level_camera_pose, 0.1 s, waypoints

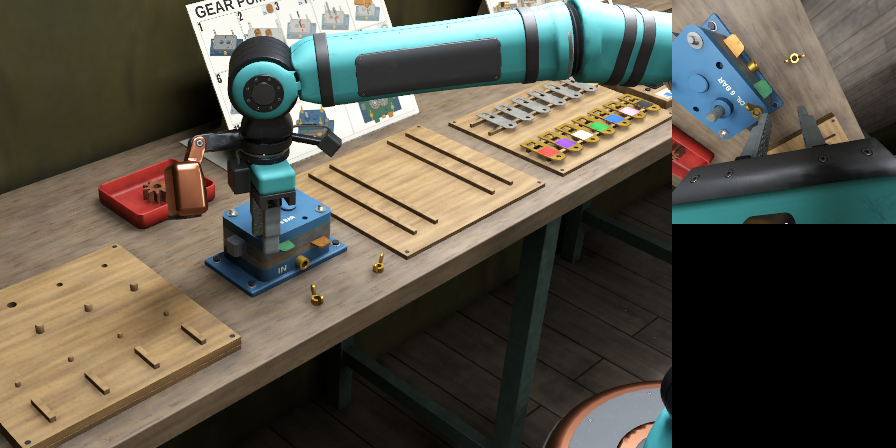R -73 692 1085, 0 100 0, 37 0 -93, 38. Camera 795, 2 53 85, 100 -3 0
R482673521500600500537500407038

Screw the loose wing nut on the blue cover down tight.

R479669522500600500537500407038
